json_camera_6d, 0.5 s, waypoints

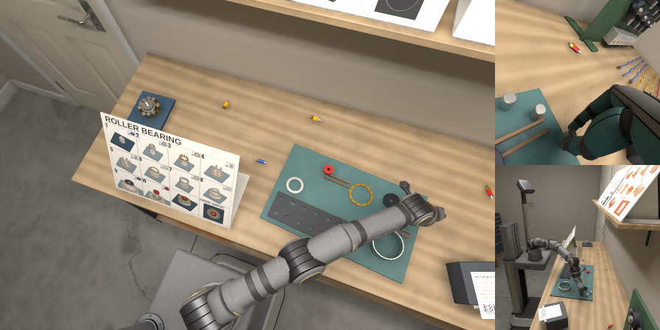R 528 153 930, 5 28 96, 100 2 -6, 2, tips 13 29 105, 13 51 106, 6 37 56. Base. Camera 1871, -5 -36 -93
{"arm": {"position": [0.528, 0.153, 0.930], "rotation": [0.035, -0.959, 0.281, 0.998, 0.019, -0.062], "gripper": 0.002, "thumb": [0.013, 0.029, 0.105], "index": [0.013, 0.051, 0.106], "middle": [0.006, 0.037, 0.056]}, "base": [0.000, 0.000, 0.000]}

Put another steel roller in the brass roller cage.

{"arm": {"position": [0.471, 0.081, 0.841], "rotation": [0.082, -0.958, 0.275, 0.995, 0.063, -0.079], "gripper": 0.000, "thumb": [0.013, 0.036, 0.103], "index": [0.014, 0.043, 0.104], "middle": [0.006, 0.037, 0.057]}, "base": [0.000, 0.000, 0.000]}
